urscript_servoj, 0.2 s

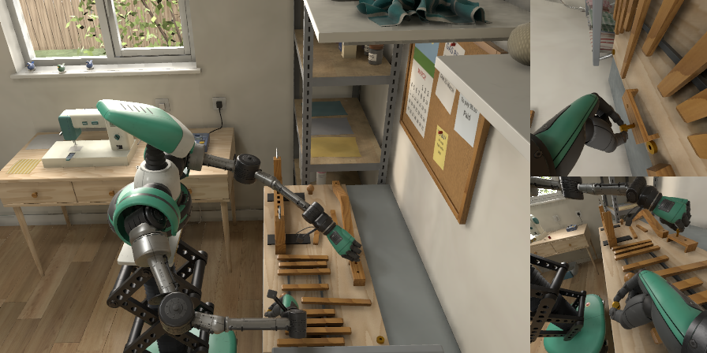R joints 40 57 -38 73 119 -94 -41, 402 -295 55, -61 35 -71, 49 87 0, 3, tips 15 32 124, 16 57 125, 6 43 72, -10 40 64, -21 39 58. L joints 80 4 -89 51 51 -29 -26, 709 -73 79, 68 18 -70, -26 97 0, 4, tips 15 -32 125, 16 -58 126, 6 -43 73, -10 -40 64, -21 -39 58. Torso joints 279. Base. Camera 425 -1316 1185, -2 85 -52, 100 0 -3
servoj([0.6989, 1.0032, -0.6695, 1.2811, 2.0781, -1.6387, -0.7197]) # right
rq_move(246) # right
set_thumb([0.015, 0.032, 0.124]) # right
set_index([0.016, 0.057, 0.125]) # right
set_middle([0.006, 0.043, 0.072]) # right
set_ring([-0.010, 0.040, 0.064]) # right
set_little([-0.021, 0.039, 0.058]) # right
servoj([1.4003, 0.0740, -1.5452, 0.8909, 0.8876, -0.5102, -0.4535]) # left
rq_move(245) # left
set_thumb([0.015, -0.032, 0.125]) # left
set_index([0.016, -0.058, 0.126]) # left
set_middle([0.006, -0.043, 0.073]) # left
set_ring([-0.010, -0.040, 0.064]) # left
set_little([-0.021, -0.039, 0.058]) # left
set_torso([0.279])
set_base([0.000, 0.000, 0.0000])

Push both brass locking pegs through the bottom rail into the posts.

servoj([0.7019, 1.0098, -0.6656, 1.2926, 2.0835, -1.6414, -0.7081]) # right
rq_move(255) # right
set_thumb([0.016, 0.044, 0.120]) # right
set_index([0.018, 0.047, 0.122]) # right
set_middle([0.006, 0.043, 0.069]) # right
set_ring([-0.010, 0.040, 0.061]) # right
set_little([-0.020, 0.040, 0.055]) # right
servoj([1.4188, 0.0800, -1.5435, 0.9064, 0.9048, -0.5281, -0.4576]) # left
rq_move(255) # left
set_thumb([0.015, -0.041, 0.122]) # left
set_index([0.017, -0.049, 0.123]) # left
set_middle([0.006, -0.043, 0.070]) # left
set_ring([-0.010, -0.040, 0.061]) # left
set_little([-0.020, -0.039, 0.055]) # left
set_base([0.000, 0.000, 0.0001])
